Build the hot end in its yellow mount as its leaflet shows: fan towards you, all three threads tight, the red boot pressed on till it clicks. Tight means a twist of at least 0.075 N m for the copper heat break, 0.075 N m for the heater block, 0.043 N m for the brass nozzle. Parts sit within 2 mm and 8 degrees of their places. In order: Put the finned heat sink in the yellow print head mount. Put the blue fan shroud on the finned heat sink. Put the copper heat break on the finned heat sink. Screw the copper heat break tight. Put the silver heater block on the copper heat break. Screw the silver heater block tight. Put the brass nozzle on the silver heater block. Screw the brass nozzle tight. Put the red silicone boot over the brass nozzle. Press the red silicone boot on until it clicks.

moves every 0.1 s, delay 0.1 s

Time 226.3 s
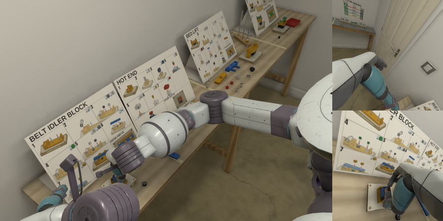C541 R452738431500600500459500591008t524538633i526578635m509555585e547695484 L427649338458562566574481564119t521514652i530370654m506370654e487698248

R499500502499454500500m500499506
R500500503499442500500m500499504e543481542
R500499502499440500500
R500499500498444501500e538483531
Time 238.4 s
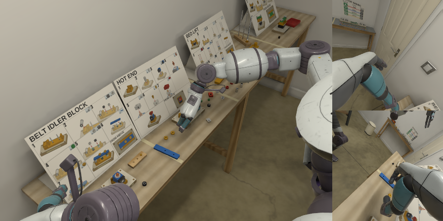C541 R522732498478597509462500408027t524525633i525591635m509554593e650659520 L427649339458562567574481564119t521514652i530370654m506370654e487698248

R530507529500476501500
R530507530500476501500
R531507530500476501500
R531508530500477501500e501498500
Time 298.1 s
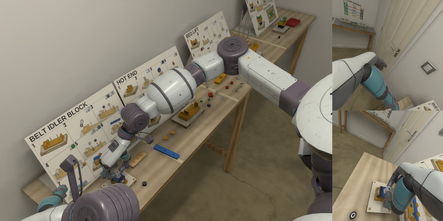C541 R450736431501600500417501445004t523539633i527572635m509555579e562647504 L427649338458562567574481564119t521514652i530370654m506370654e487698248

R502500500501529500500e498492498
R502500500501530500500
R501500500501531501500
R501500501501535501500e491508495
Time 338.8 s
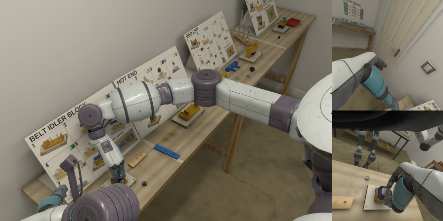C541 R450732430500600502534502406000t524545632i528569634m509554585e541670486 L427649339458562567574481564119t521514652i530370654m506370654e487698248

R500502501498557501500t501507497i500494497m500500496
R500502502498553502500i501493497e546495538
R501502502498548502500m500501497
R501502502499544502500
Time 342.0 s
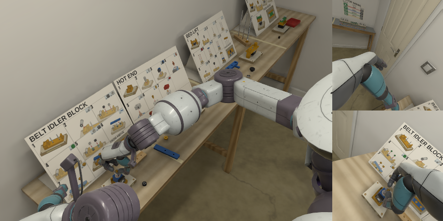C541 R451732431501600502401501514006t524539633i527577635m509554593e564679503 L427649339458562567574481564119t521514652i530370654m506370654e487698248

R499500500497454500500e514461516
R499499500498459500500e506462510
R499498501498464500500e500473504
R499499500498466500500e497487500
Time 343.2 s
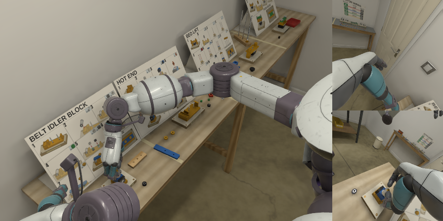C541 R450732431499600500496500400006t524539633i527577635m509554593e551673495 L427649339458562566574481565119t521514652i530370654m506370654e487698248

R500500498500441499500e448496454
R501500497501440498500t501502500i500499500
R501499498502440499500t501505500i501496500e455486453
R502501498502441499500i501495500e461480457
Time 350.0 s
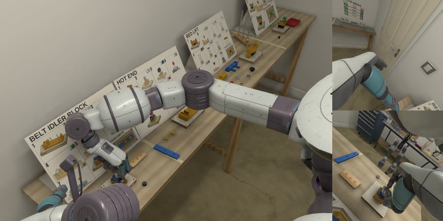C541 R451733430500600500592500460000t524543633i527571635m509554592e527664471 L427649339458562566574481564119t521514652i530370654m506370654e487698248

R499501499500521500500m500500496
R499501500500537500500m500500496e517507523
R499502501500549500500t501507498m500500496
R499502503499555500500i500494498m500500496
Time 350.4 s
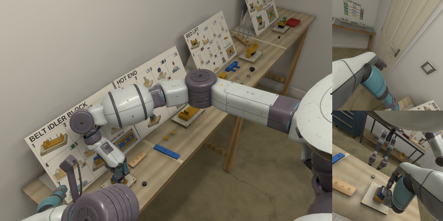C541 R451733430500600502565501424000t524544632i528569634m509555585e533666479 L427649338458562567574481564119t521514652i530370654m506370654e487698248

R500501502498557501500t502508497i500494497m500500496
R500502502498558501500e549506546
R500502502499557501500m500500497
R500501502499552502500e544493536
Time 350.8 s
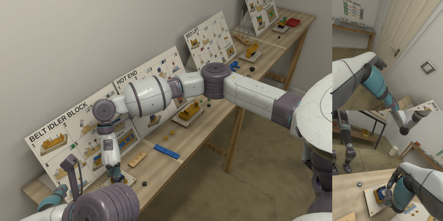C541 R450733431501600502492502400000t523545632i527569634m509555581e550668495 L427649339458562567574481564119t521514652i530370654m506370654e487698248

R500501501498546502500m500501498
R500501501498542502500e532485523
R501501501499537502500
R501501501499534502500e517478512
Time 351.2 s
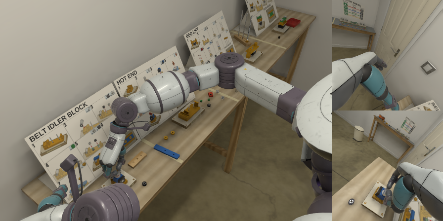C541 R450732431501600501437501422000t523545632i527569634m509556579e562662504 L427649339458562567574481564119t521514652i530370654m506370654e487698248

R501501500499532501500
R501501500500532501500e509491506
R501502500500532501500e508511504
R501502500500532501500e507529502
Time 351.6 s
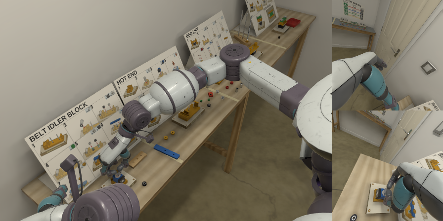C541 R451732431501600500410501457000t523545632i527569635m509556579e566659507 L427649338458562567574481564119t521514652i530370654m506370654e487698248

R501502501500534501500e504541498
R501502500501540501500e498551492
R501501500501546500500e489544486
R501501500501551500500
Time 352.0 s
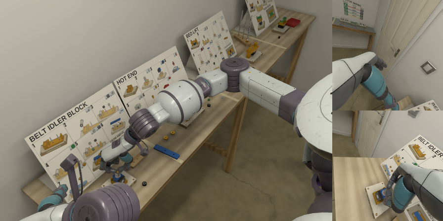C541 R451733431501600498400501509000t523545632i527569634m509556579e566676504 L427649339458562566574481564119t521514652i530370654m506370654e487698248

R500501500502555500500t502506498i501494498m500500499e465515474
R501501498503557500500t501503499i501498499
R501501498503556499500t500499500i500500499m500500501e455512462
R501500498502540499500i500501500m500500501
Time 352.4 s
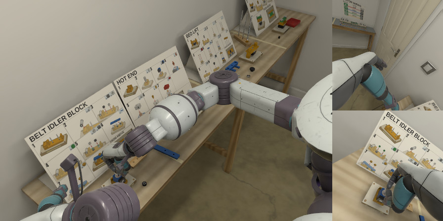C541 R452733431499600498435501576000t524545632i528569634m509556579e552682493 L427649339458562566574481564119t521514652i530370654m506370654e487698248

R500499499t500498500
Ri500502500
Rt500497500i499503500
Rt500496500i499506500m500499504
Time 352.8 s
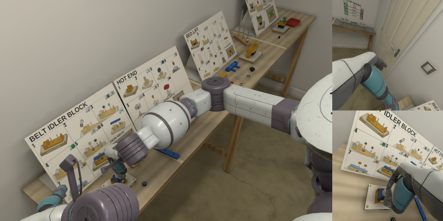C541 R452732431500600499447501585001t523542633i527571634m509556580e548683489 L427649339458562566574481564119t521514652i530370654m506370654e487698248

R500500500501500500500m500499507
Ri500504501m500499509
Rt501499501i500502501m500500507
R500499500500492500500m500500505
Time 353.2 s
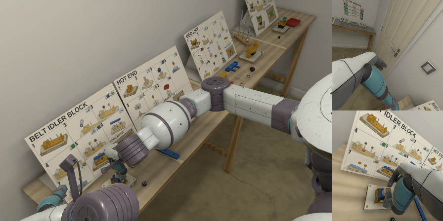C541 R452732431500600500448500585006t523539633i527577635m509554588e548683489 L427649338458562566574481564119t521514652i530370654m506370654e487698248

R499499501500470500500m500500503e521490521
R499499502500451500500m500500502
R500499502499443500500e543486535
R500499501498444500500
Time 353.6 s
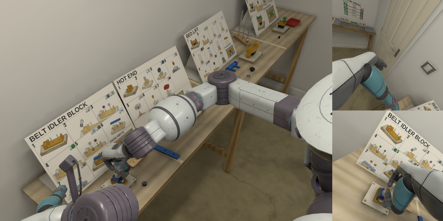C541 R451732431501600501411500545007t524539633i527577636m509554592e558679499 L427649339458562567574481564119t521514652i530370654m506370654e487698248

R499499500498450501500e531481524
R499500500498455501500
R499500500498459500500
R499500500497462500500e508489506
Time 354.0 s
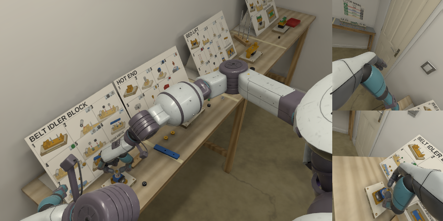C541 R451732431501600502402501481007t524539633i527577636m509554592e567673506 L427649338458562567574481564119t521514652i530370654m506370654e487698248

R499500500498464500500e501478504
R498499500498466501500e496476501
R499499499498466500500
R499499499498465500500
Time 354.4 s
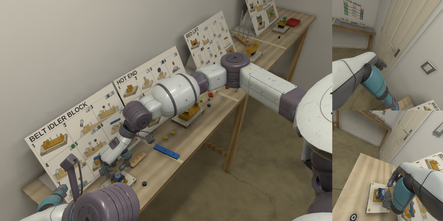C541 R450732431499600501422500438007t524539633i527577636m509554592e566666506 L427649339458562566574481564119t521514652i530370654m506370654e487698248

R499501499499464499500
R499500500499463499500e479514485
R499500498499459499500
R499500498499455499500e467509475
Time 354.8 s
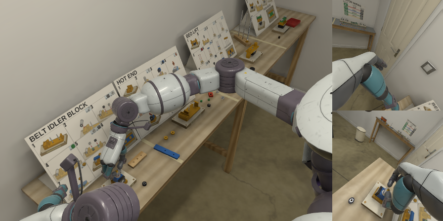C541 R450732431499600500463500407007t524539633i527577636m509554592e559671501 L427649339458562566574481564119t521514652i530370654m506370654e487698248

R500501497500449499500
R500499498501444499500
R500500497501441498500e450495454
R501500497501440498500t500501500i500499500
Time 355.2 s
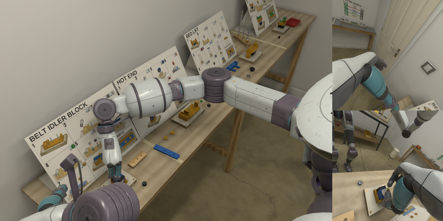C541 R451732430498600499536500407007t524539633i527577636m509554592e542673487 L427649339458562566574481565119t521514652i530370654m506370654e487698248

R501500498501440498500t500505500i500495500e455487452
R501501498502441499500e461484456
R501499499502458499500t500504500i501495500
R501499499502480499500t500503500i500499500e487491485
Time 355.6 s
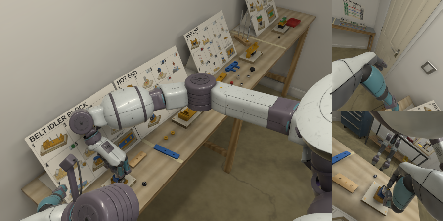C541 R451733430499600499590500456000t524543634i527573636m509554592e528668472 L427649338458562566574481565119t521514652i530370654m506370654e487698248

Rt500500499i500498499
R500500501501500499500t500502498i501495497m500500498
R500501500501509499500t501505497i502492496m500499496
R499502499500520500500t501507497i502492497
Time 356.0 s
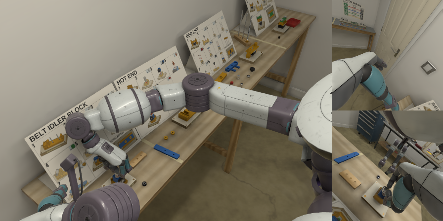C541 R451733430500600500590500457000t525544632i528570634m509554590e528667471 L427649339458562566574481564119t521514652i530370654m506370654e487698248

R499502500500535500500t501507497i501493497m500500496e519505523
R499502501500547500500m500500496
R499502503500555500500m500500496e538507542
R499502502499557501500m500500496
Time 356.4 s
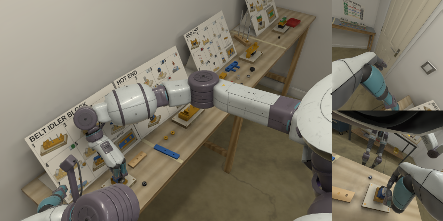C541 R450733430501600502551501414000t524544632i528569634m509554585e537670482 L427649338458562567574481564119t521514652i530370654m506370654e487698248

R500502502498557501500m500500496e549504546
R500502502498557502500
R500502502498553502500m500501497e547495538
R501502501498547502500
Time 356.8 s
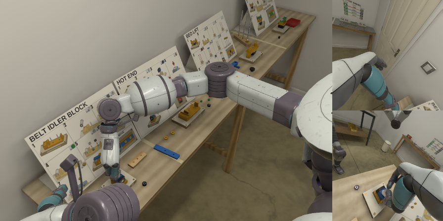C541 R450732431501600502476502403000t523544632i527569634m509554581e554669498 L427649339458562567574481564119t521514652i530370654m506370654e487698248

R501501501499542502500
R501501501499538502500m500501499e525483518
R500502501499535501500
R501502501499533501500
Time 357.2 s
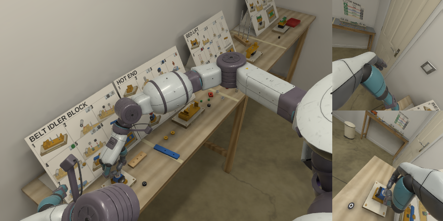C541 R450732431501600500429501429000t523544633i527569634m509555579e564662505 L427649339458562567574481564119t521514652i530370654m506370654e487698248

R501502500500532501500e511494507
R502502500500533501500e509513504
R501502500500533501500e507530501
R501502501501536501500e504544496
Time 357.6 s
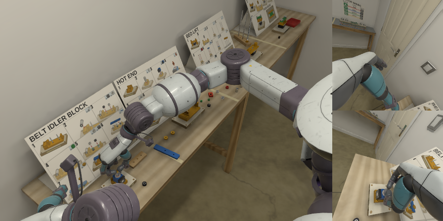C541 R451732431501600499405501468000t523544633i527569634m509556579e567666507 L427649338458562567574481564119t521514652i530370654m506370654e487698248

R501502500501542501500e497552489
R501501500501548501500
R501502500501553500500
R500501499502556500500t503506498i501495498
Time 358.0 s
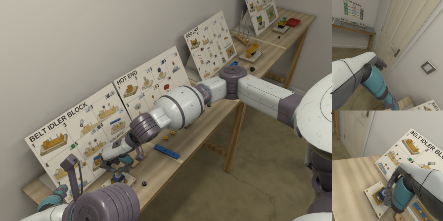C541 R451732432500600498405501530000t523545632i528569634m509556579e563681502 L427649339458562566574481564119t521514652i530370654m506370654e487698248

R501501498502558499500t501502499i500499499e456515464
R501501498503554499500t500499500i500501500
R501500499503535499500
R501499499503515499500t500498500i500501500
